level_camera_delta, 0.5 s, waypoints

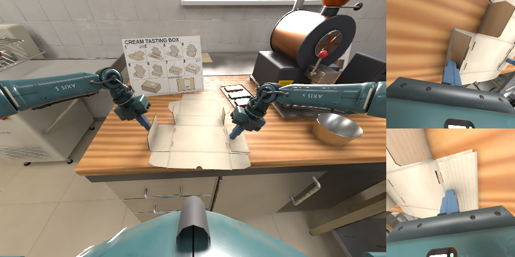R 162 420 399, -37 93 0, 93 37 -3, 0. L -175 380 410, 38 93 -2, 92 -38 -4, 0. Base. Head 0 44. Camera 439, 0 69 73, 100 0 0

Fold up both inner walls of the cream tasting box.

R499504499500500501500 L545539499500500502500 B500500500 E501500
